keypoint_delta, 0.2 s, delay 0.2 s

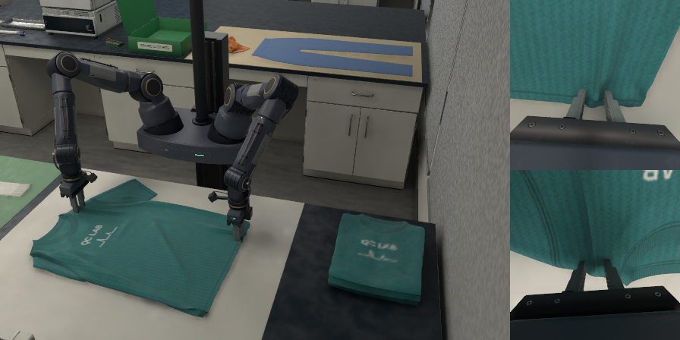R -642 1113 1522, 0 100 0, -26 0 -97, 30. L -50 1113 1366, 0 100 0, 26 0 97, 31. Base. Camera 1128, 0 53 85, 100 0 0

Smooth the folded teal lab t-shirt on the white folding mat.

R500503501499499495502500505 L500503501499499495502500505 B500500500
